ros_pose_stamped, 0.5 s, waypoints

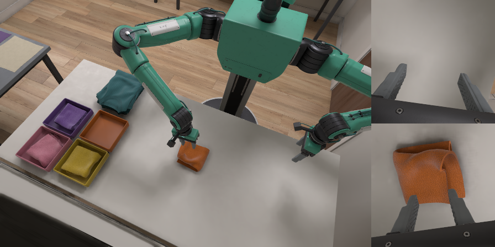R 551 -118 98, 1 21 -98, -1 -98 -21, 46. L 435 327 203, 8 -10 -99, -99 9 -9, 79. Base. Camera 973 9 1049, -47 -17 -86, -40 92 4
right_pose: {position: {x: 0.5514, y: -0.1182, z: 0.0981}, orientation: {x: -0.994, y: 0.006, z: -0.004, w: 0.108}}
right_gripper: {position: 0.0462}
left_pose: {position: {x: 0.4353, y: 0.3267, z: 0.2035}, orientation: {x: 0.672, y: -0.738, z: 0.067, w: 0.004}}
left_gripper: {position: 0.0795}
base: {forward: 0.0000, left: 0.0000, turn_left: 0.000}

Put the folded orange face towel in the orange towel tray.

right_pose: {position: {x: 0.5495, y: -0.0989, z: 0.1132}, orientation: {x: -0.999, y: 0.005, z: -0.004, w: 0.049}}
left_pose: {position: {x: 0.4352, y: 0.3267, z: 0.2035}, orientation: {x: 0.670, y: -0.739, z: 0.072, w: 0.003}}
base: {forward: -0.0001, left: 0.0001, turn_left: 0.000}
